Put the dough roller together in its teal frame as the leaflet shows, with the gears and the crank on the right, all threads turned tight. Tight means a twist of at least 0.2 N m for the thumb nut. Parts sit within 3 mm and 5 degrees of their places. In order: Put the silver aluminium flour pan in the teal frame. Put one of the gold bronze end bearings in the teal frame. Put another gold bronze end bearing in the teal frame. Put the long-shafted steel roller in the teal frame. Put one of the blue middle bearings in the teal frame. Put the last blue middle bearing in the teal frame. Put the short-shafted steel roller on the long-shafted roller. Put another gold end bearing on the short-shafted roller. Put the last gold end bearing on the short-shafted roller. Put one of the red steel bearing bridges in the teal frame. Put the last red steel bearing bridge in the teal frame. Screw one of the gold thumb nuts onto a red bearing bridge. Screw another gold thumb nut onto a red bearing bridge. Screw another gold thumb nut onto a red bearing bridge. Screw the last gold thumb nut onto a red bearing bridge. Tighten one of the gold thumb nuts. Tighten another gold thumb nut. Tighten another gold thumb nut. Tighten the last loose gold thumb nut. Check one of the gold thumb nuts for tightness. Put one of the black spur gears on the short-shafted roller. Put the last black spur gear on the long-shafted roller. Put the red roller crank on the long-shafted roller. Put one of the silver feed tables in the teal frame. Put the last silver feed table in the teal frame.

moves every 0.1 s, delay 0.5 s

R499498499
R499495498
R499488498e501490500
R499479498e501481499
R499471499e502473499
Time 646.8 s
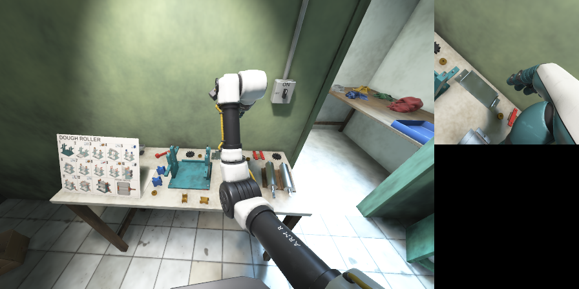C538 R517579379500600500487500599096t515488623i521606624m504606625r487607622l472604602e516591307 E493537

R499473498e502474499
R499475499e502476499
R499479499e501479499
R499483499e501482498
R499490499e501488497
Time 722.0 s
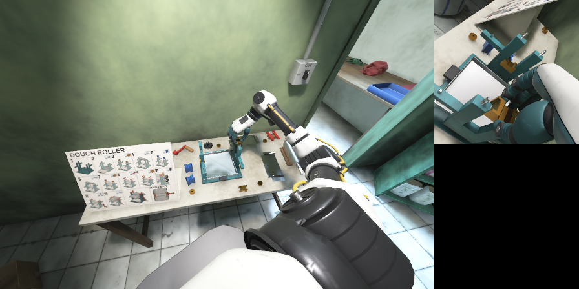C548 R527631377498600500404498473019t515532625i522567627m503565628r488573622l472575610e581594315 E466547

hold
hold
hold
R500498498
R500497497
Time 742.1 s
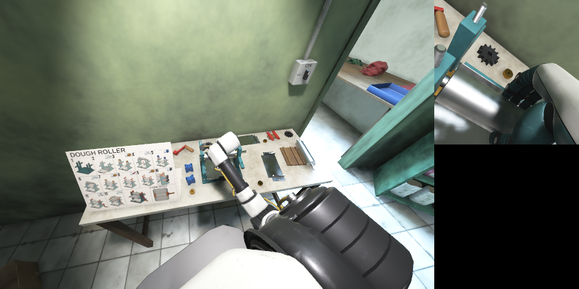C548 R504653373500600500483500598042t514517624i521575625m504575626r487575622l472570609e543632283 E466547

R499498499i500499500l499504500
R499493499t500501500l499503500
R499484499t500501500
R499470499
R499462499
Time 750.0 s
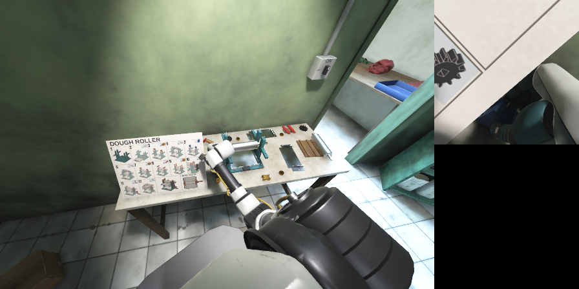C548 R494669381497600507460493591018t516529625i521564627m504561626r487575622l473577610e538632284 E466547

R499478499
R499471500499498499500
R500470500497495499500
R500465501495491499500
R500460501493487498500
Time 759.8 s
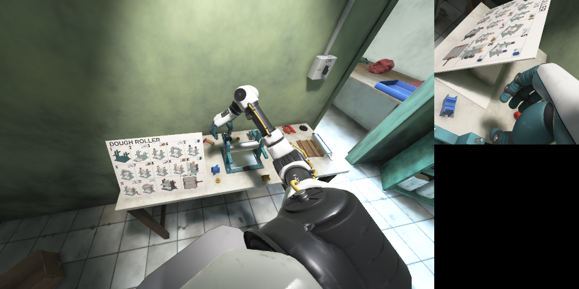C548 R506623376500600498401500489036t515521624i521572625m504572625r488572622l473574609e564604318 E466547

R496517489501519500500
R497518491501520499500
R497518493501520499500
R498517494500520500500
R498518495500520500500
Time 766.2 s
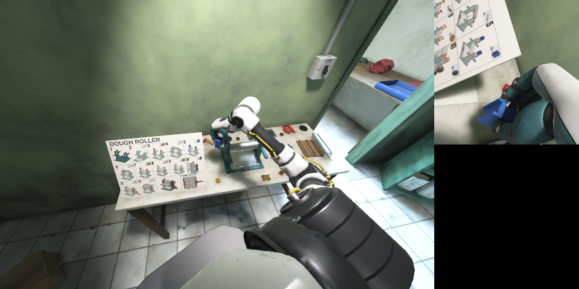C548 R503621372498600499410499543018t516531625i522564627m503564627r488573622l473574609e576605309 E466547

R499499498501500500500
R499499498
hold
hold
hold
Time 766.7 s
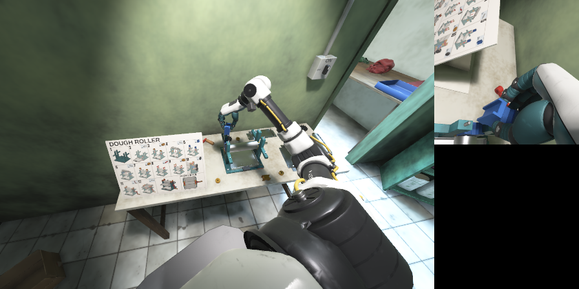C548 R513612382500600499402500520018t515531625i522564627m503564627r488573622l473574609e576594318 E466547

hold
B499497500
B498491500
B496484500
B495478500
B493473500
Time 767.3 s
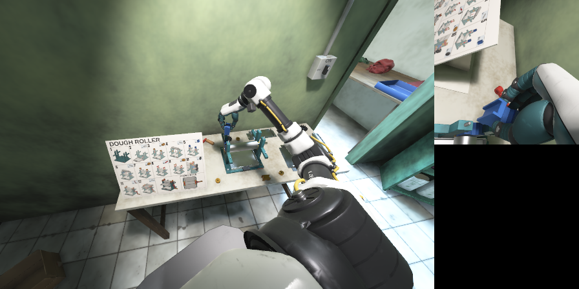C548 R513612382500600500402500520018t515531625i522564627m503564627r488573622l473574609e576594318 E466547

R501498499 B492468499
B491465499
B490462500
B490460500
B490459500
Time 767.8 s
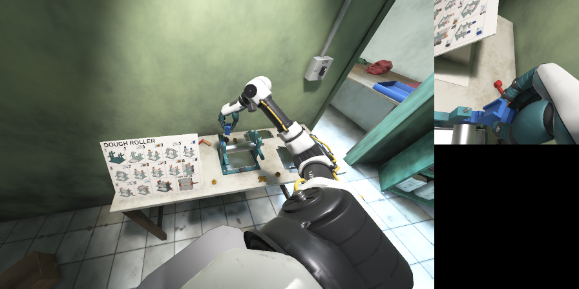C548 R514612383500600500402500520018t515531625i522564627m503564627r488573622l473574609e576594318 E466547

B490459499
B490460499
B491463500
B491467500
B492471500
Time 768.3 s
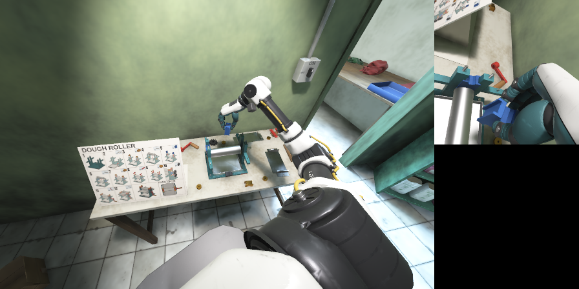C548 R513612383500600500402500520018t515531625i522564627m503564627r488573622l473574609e574594317 E466547

B494476500
B496482500
B497488499
hold
hold
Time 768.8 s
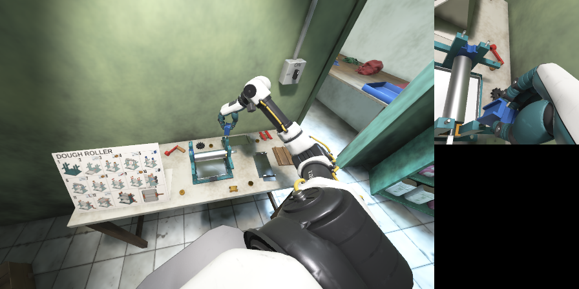C548 R513612382500600500402500520018t515531625i522564627m503564627r488573622l473574609e574594317 E466547

hold
hold
hold
hold
hold
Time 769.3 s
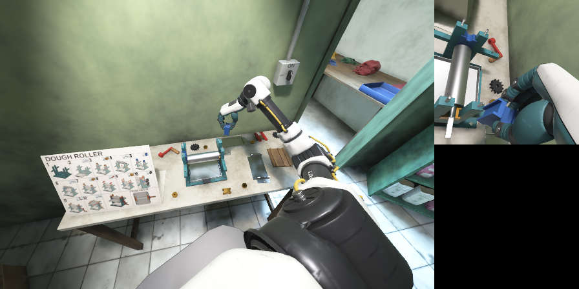C548 R512612382500600500402500520018t515531625i522564627m503564627r488573622l473574609e575594317 E466547

hold
hold
R494499492500493500500
R489500486500485499500
R487502484500481499500
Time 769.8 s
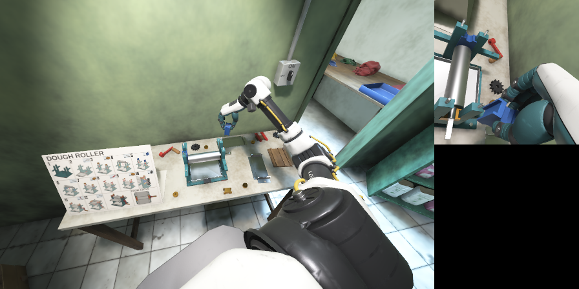C548 R513612382500600500402500520018t515531625i522564627m503564627r488573622l473574609e576594318 E466547

R488504484500481499500
R489507486500481499500
R490510487500482500500
R493516490500487500500
R497519494500492500500
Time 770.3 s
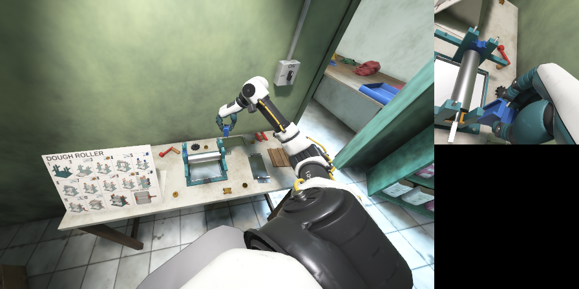C548 R511613379500600500400500507018t515531625i522564627m503564627r488573622l473574609e574595318 E466547

R499514497
hold
hold
hold
hold
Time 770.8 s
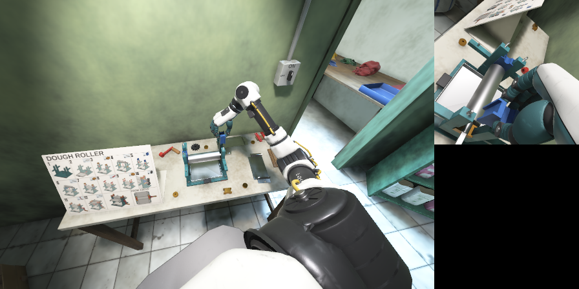C548 R507619373501600501402501478018t515531625i522564627m503564627r488573622l473574609e566601319 E466547

hold
R500498499
hold
hold
R500498498
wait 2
R500499499
R500502499500501500500
R500504499499502500500
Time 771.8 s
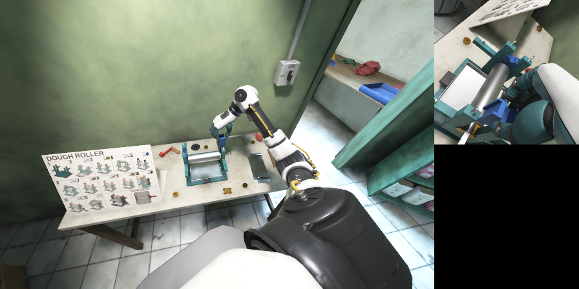C548 R506622373501600500403501476018t515531625i522564627m503564627r488573622l473574609e565603318 E466547

R500503499
R500502499500501500500
R499502499
R499502499
R499502499
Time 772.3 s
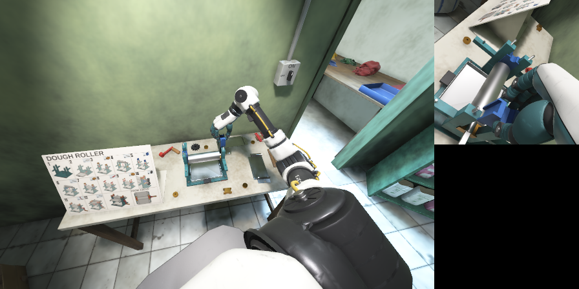C548 R507623373501600500403501477018t515531625i522564627m503564627r488573622l473574609e565603318 E466547

R499498499
R499498499
hold
hold
hold
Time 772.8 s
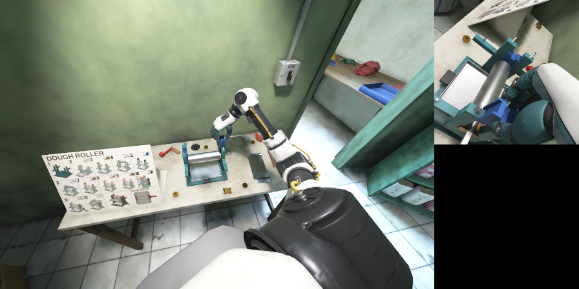C548 R507624373501600500402501479018t516531625i522564627m503564627r488573622l473574609e565604317 E466547

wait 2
R500497499
R500497499500500501500
R500498499
R499500498
hold
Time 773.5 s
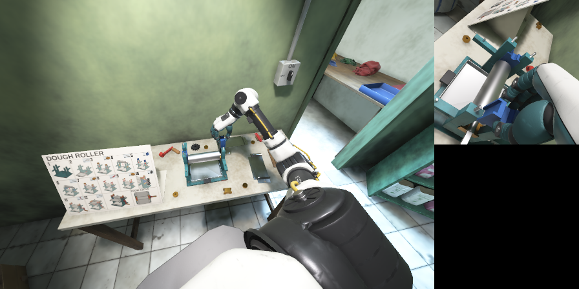C548 R507624373501600500402501479018t515531625i522564627m503564627r488573622l473574609e566604317 E466547

hold
hold
R499499498
hold
R499500499
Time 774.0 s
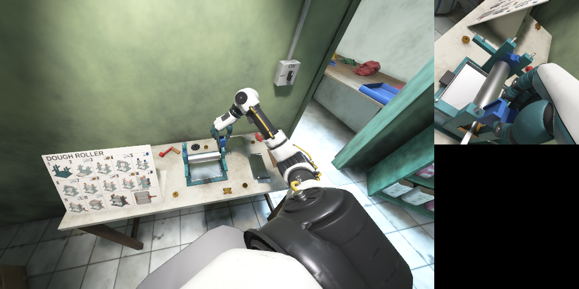C548 R507624373500600500402500479018t515531625i522564627m503564627r488573622l473574609e566603317 E466547

R499500499
R499501499
R500501499
R500502499
hold
hold
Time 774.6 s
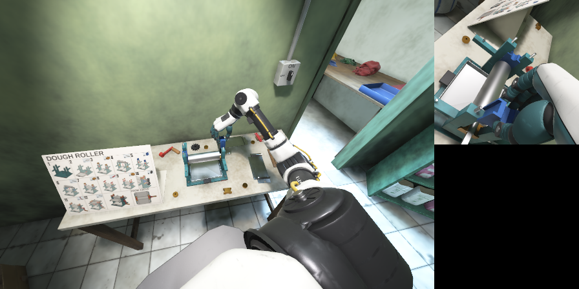C548 R507625373500600500402500479018t515531625i522564627m503564627r488573622l473574609e566604317 E466547

hold
R500506499
R500515499
R500524498
R499526499
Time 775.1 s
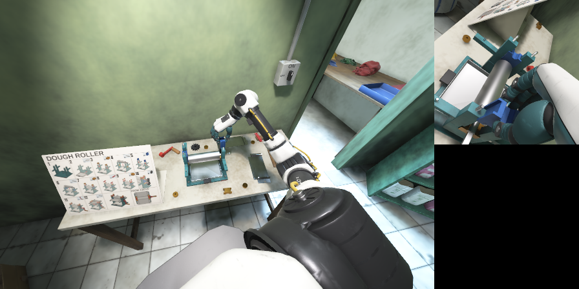C548 R507626373500600500402500479018t515531625i522564627m503564627r488573622l473574609e566604316 E466547

R499524499
R499520499
R499515499501500501500
R500511498
R500505498
hold
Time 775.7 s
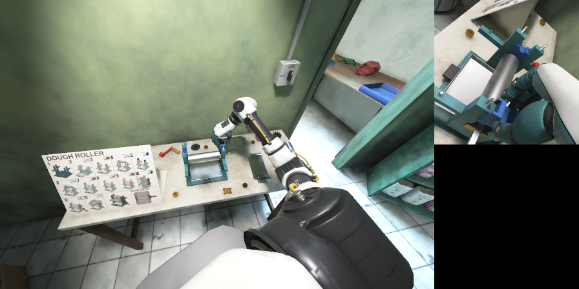C548 R507635373500600499402500479018t515531625i522564627m503564627r488573622l473574609e565608314 E466547

R499498499
hold
hold
Rt499502500i500496499m500496499
Rt499500500i500499500m500499500
